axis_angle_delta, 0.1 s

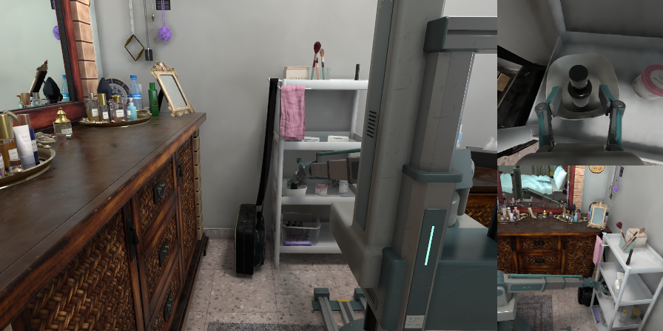R 933 204 87, 78 14 -61, 18 -98 0, 64. Base. Camera -697 461 675, 96 0 -28, 0 -100 1

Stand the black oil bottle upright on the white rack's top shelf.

position: 0.5 0.2 -0.4
base: 0.0 0.0 0.0
